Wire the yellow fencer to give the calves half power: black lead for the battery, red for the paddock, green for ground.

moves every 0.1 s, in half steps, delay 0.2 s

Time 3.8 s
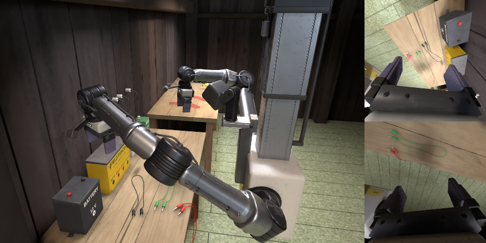C522 R504612564493600497471501596094e584582587 L432605447499599514423490563094e494588395

hold
L502500501
L503500502
L519500515502500505500
L542498535504498514500
L570498555508496523500
L590500569509496528500e547458457
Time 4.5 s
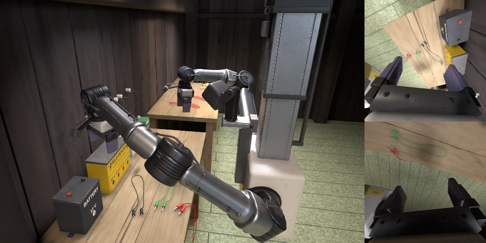C522 R504612564493600497471501596094e584582587 L435605449496599514423488563094e495587394

L599498576511496529500e552454469
L601498577509496528500e551454487
L585498566509498525500e542462498
L562498549506498517500e532472504
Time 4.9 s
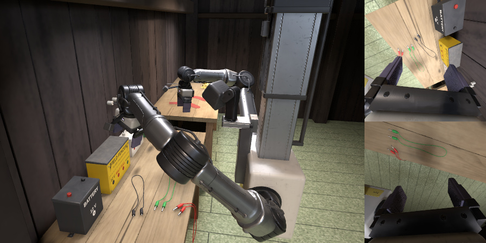C522 R504612564493600497471501596094e584582587 L456604465474594521426466558094e506577385

L535498527504498509500e519484504
L513498510503500504500e508494502
L501500503
hold
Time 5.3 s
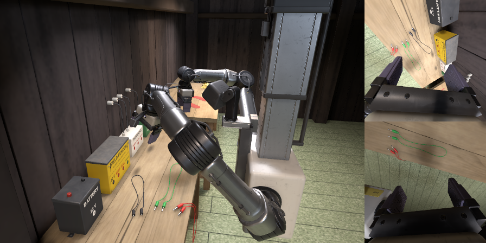C522 R504612564493600497471501596094e584582587 L465604472465591523429458557094e511573386

L500500500
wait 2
R500494500 L500494500
R500486500e500486500 L500486500e500486500
R500474500e500474500 L500476500e500474500
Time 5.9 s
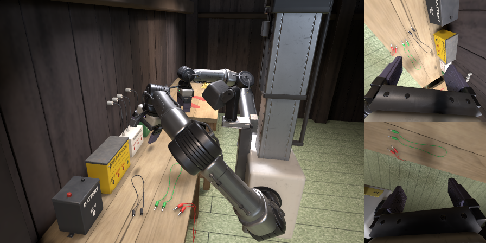C522 R504612564493600497471501596094e584582587 L465604472465591524429458557094e511573386

R500466500e499464502 L500466500e498462499
R500460500e500458500 L498460499e500458500
R500452500e501454498 L500450500e499454502
R500446500e499452497 L500446500e501454503
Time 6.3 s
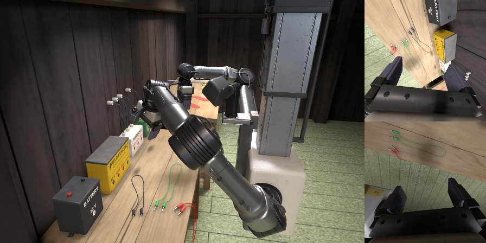C522 R504607564493600497471501596094e584577587 L465599472465591524429458557094e511568386

R500448500e499454497 L500448500e501454503
R500454500e499456497 L500454500e499456502
R500458500e500458500 L500458500e499458502
R500456500e500458500 L500458500e499458502
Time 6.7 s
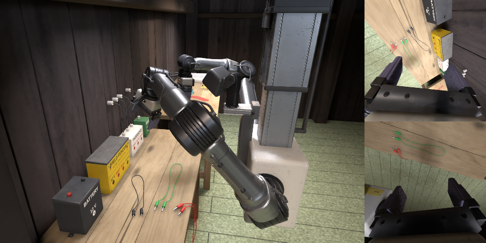C522 R504596564493600497471501596094e584567587 L465588472465591524429458557094e511559386

R500458500e500458500 L500460500e500458500
R500462500e500458500 L500460500e500458500
R500460500e500458500 L500458500e500458500
R500458500e500458500 L500458500e500458500
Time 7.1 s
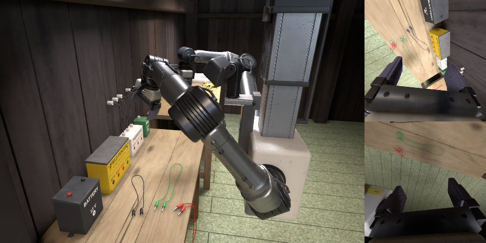C522 R504587564493600497471501596094e584558587 L465579472465591524429458557094e511550386

R500460500e500458500 L500460500e500458500
R500458500e500458500 L500458500e500458500
R500458500e500458500 L500458500e500458500
R500456500e500458500 L500458500e500458500
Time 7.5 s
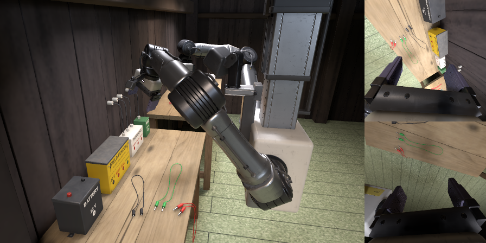C522 R504579564493600497471501596094e584549587 L465571472465591524429458557094e511541386

R500460500e500458500 L500460500e500458500
R500460500e500458500 L500460500e500458500
R500458500e500458500 L500458500e500458500
R500458500e499458502 L500458500e500458500
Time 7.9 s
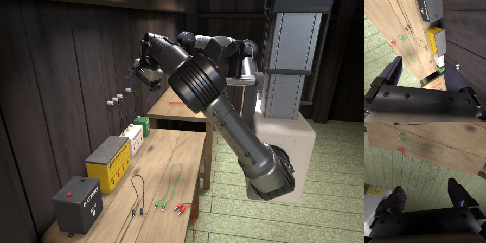C522 R504570564493600497471501596094e584541586 L465562472465591524429458557094e511532386

R500458500e499458502 L500458500e500458500
R500460500e500458500 L500460500e500458500
R500458500e500458500 L500458500e500458500
R500458500e500458500 L500458500e500458500
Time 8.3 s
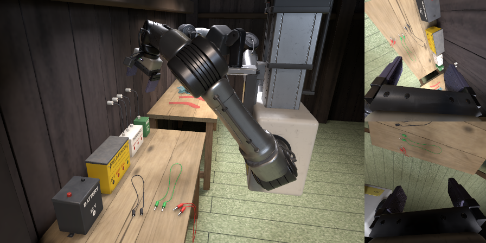C522 R504560564493600497471501596094e584530587 L465552472465591524429458557094e511521386

R500460500e500458500 L500460500e498458499
R500466500e501460503 L500466500e498458499
R500474500e500466504 L500474500e498464499
R500484500e501480503 L500484500e498478499
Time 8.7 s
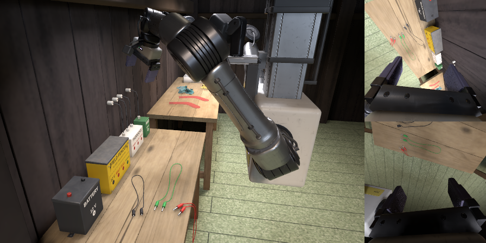C522 R504553564493600497471501596094e584523587 L465545472465591524429458557094e511515386

L500492500
hold
hold
R500496500
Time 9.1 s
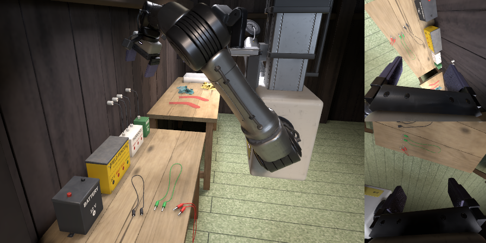C522 R504549564493600497471501596094e584518587 L465541472465591524429458557094e511510386

hold
B501500501
B508500507
B521500518
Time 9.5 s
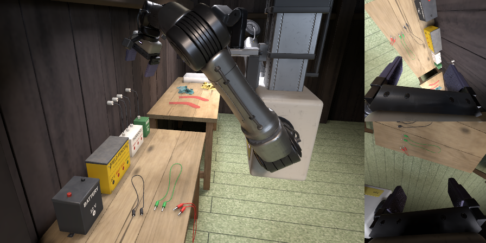C522 R504549564493600497471501596094e584518587 L465541472465591524429458557094e511510386

B536500530
B549499539
B558497546
B563495551
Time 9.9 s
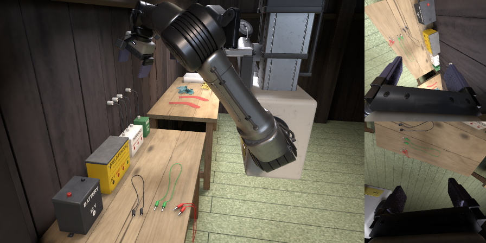C522 R492549561493600496467501594094e571518588 L457541467464591522427458553094e507510383

B563493552
B558491549
B551490543
B541491535
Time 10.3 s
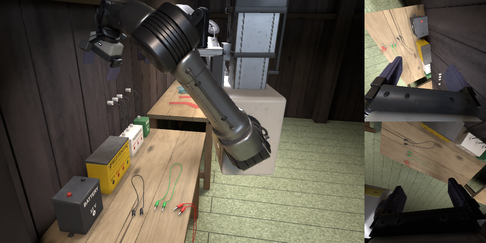C522 R453549552494600495454501589094e527518589 L432541454461591517420458542094e494510378

B528493524
B513496512
hold
hold
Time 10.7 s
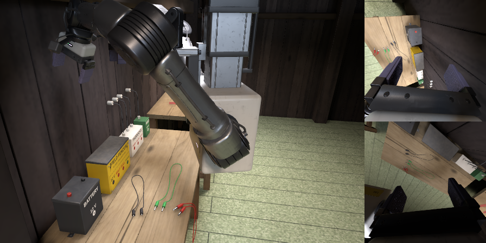C522 R426549543495600495444501583094e496518589 L415540444460591513416458534094e485510375

hold
hold
hold
hold
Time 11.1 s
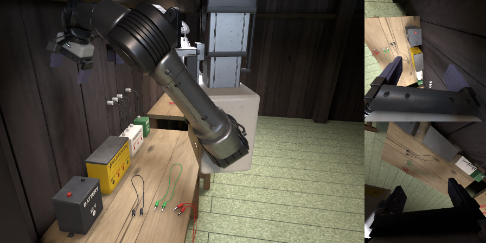C522 R425549543495600495444501583094e495518589 L415541444460591512416458533094e485510375

Re506492494
Re512482486
Re516474479
R501508498497498501460
R506530494494492503460
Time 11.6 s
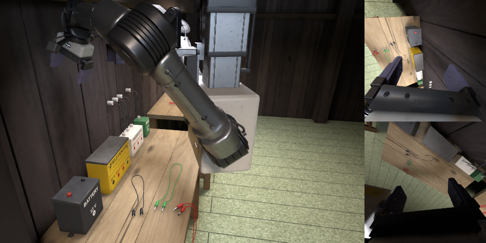C522 R425549543495600495444501583094e496517588 L415541444460591512416458533094e485510375

R509560491488486505460
R515592486483480506500
R520616481476474510460
R522628478474470510460
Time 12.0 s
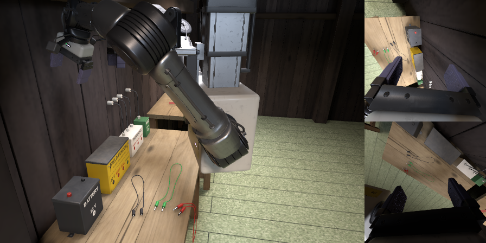C522 R426555542493599490440504580091e498518590 L415541444460591512416458533094e485510375

R522628478474470510460
R521628480474470510464
R522628480474470510500e493638558
R522628480475470509500
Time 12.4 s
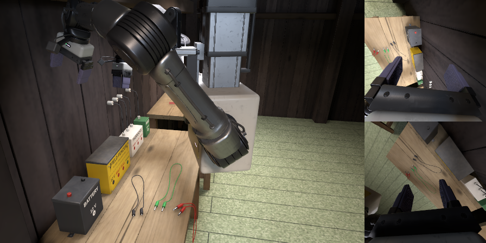C522 R430580538490595471424512565055e497538604 L415541444460591512416458533094e485510375

R523628479475472509500
R522628480475472509500
R522628480474472510500
R522628480476472510500e522664501
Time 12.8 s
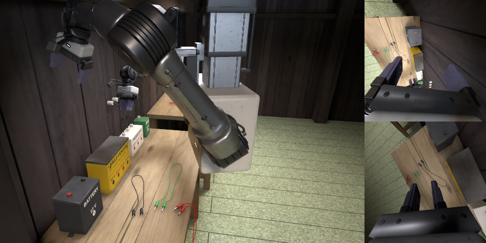C522 R435607534492587452412516544028e496566614 L415541444460591512416458533094e485510375

R524628481476472510500e530636492
R523626483476472510500
R522628485476472510500
R521628482476474510500
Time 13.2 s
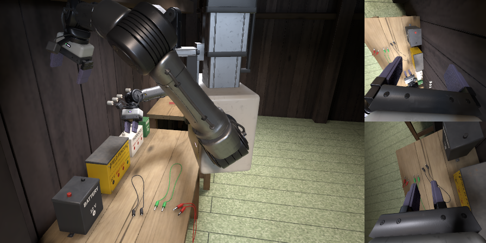C522 R440634529498577436404516522028e500599615 L415541444460591512416458533094e485510375

R523628483476474510500
R525628484476472510500
R523626483478472511500
R523626483478474511500
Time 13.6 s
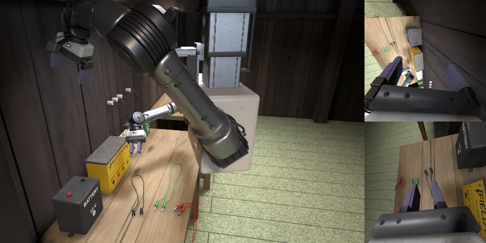C522 R444661526507564423401511500028e507623609 L415541444460591512416458533094e485510375

R521622482479476509500
R519612479485482506500
R513588477493488505500
R507556483
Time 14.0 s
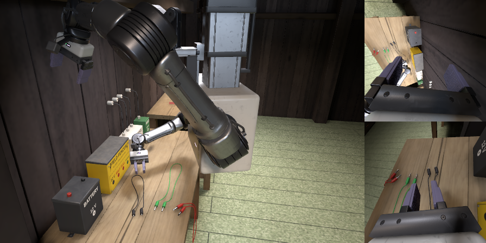C522 R449687522518551416402503480028e511642597 L415541444460591512416458533094e485510375

R503528490
R500512496
hold
hold
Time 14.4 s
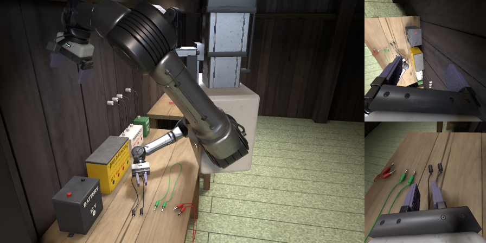C522 R451701518522549415403500475028e511650590 L415541444460591512416458533094e485510375

R499500502
hold
hold
R496504486
R493512468498502499500
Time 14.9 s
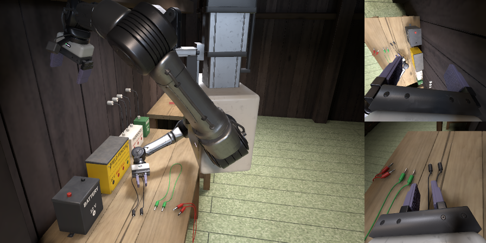C522 R451701518522549416403500475028e511650589 L415541444460591512416458533094e485510375

R485524437
R480534413500504500500
R473538397
R474540398500504500500e473548421
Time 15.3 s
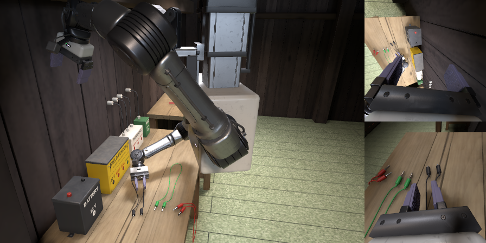C522 R450704512521548415403500476028e509654585 L415541444460591512416458533094e485510375

R480544422
R488546447500502500500
R494538478
R498526495
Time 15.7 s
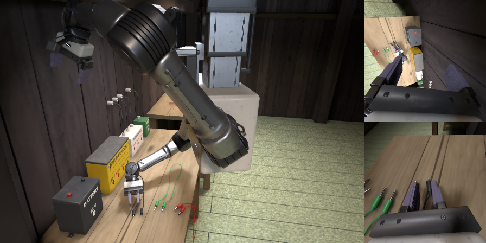C522 R445713492519548414402500478028e503663570 L415541444460591512416458533094e485510375

hold
R501508503502502501472
hold
hold
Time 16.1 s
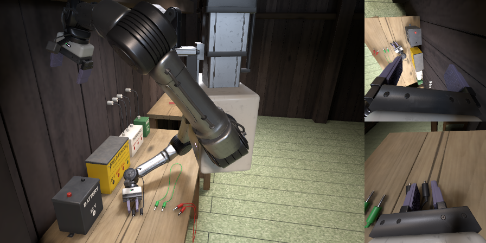C522 R444718489519548414402500478028e502665565 L415541444460591512416458533094e485510375

hold
hold
hold
hold
hold
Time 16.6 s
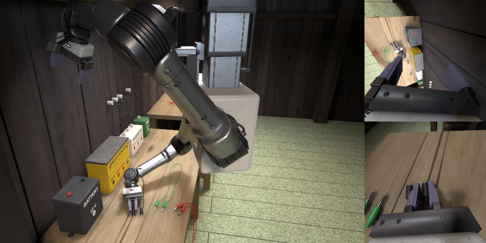C522 R444718489518548414402500479015e502665566 L415541444460591512416458533094e485510375

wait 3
Re489492512
Re479486520
R500504500e479484520
R502492501e487488518
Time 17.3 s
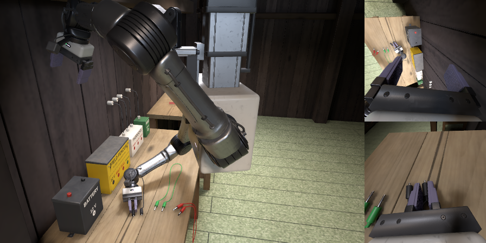C522 R444718489518548414402500479015e501665567 L415541444460591512416458533094e485510375

R501472503500502500500
R496432507493510501500
R492406514486520501500
R489414524477536501500
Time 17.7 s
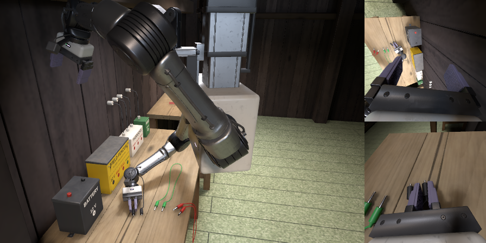C522 R444715489518548414402500480015e499662571 L415541444460591512416458533094e485510375

R488438530470548499500
R486454533467554502500
R482460536469556503500
R480468539474560506500
